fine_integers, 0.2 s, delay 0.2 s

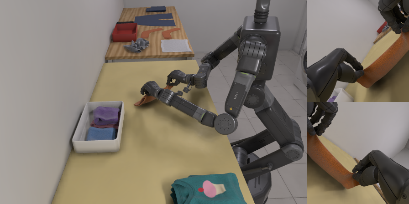R 451 41 98, 60 -32 -73, 74 -12 66, 0, tips 15 36 124, 22 50 126, 3 48 127, -13 47 121, -28 49 109. L 531 193 98, 61 -32 -73, -51 54 -67, 0, tips 19 -38 124, 22 -53 126, 8 -50 126, -13 -47 122, -28 -49 109. Base. Camera 55 1353 823, 30 -79 -53, -94 -34 -3
45122,4107,9801,19077,14946,3865,0,1470,3592,12418,2238,4975,12554,318,4836,12664,-1275,4715,12121,-2766,4856,10924,53138,19285,9820,-10441,23360,-8038,0,1916,-3780,12444,2217,-5285,12644,816,-5003,12617,-1285,-4715,12196,-2796,-4904,10925,0,0,0

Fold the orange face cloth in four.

40506,6494,6177,19874,15552,3481,0,2051,7290,10462,1773,2732,11404,543,3628,11928,-1271,4737,12159,-2735,4902,10920,48562,21680,6193,-10802,24182,-7033,0,1992,-7491,10422,1808,-2698,11354,467,-3877,11971,-1285,-4710,12197,-2768,-4976,10924,9,-16,-1
